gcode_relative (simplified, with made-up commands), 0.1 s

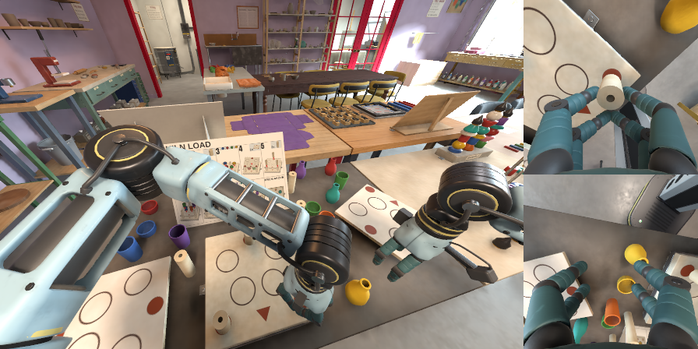R 347 -281 151, 0 0 -100, -50 87 0, 61, tips 19 -39 131, 19 39 131, -19 38 131, -19 -39 131. L 267 -66 100, 0 1 -100, -51 -86 -1, 26, tips 19 21 131, 19 -21 131, -19 -6 126, -19 6 126. Base. Camera 138 6 551, 77 7 -63, 9 -100 0

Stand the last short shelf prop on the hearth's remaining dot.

T1 G91 G1 X0.0 Y0.0 Z0.0 A0.0 B0.0 C0.0 S61.5
T2 G91 G1 X0.0 Y-0.1 Z-5.7 A0.0 B0.0 C0.0 S11.2
